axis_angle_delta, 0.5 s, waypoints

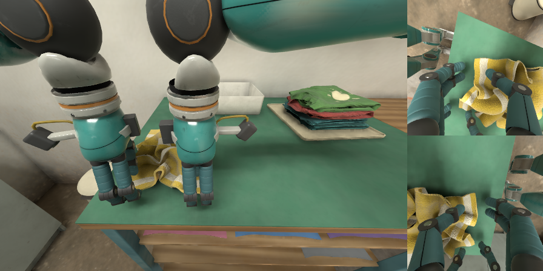R 354 11 37, 0 0 -100, -100 -9 0, 37, tips 0 -28 145, 12 26 146, -12 26 147. L 356 138 38, 0 1 -100, 96 28 0, 37, tips 0 28 145, 12 -26 147, -12 -26 147. Base. Head 0 36. Camera 196 0 258, 81 0 -58, 0 -100 0

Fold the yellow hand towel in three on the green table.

right position: 0.2 0.0 -1.8; rotation: 0.42 -0.87 -0.24 0.1; gripper: 3.6; thumb: 0.0 0.1 0.1; index: 0.0 0.0 0.0; middle: 0.0 0.0 -0.1
left position: 0.1 0.0 -1.8; rotation: -0.46 -0.78 -0.43 0.1; gripper: 3.6; thumb: 0.0 -0.1 0.0; index: 0.0 0.0 0.0; middle: 0.0 0.0 -0.1
base: 0.0 0.0 0.0
head: 0.1 -0.1
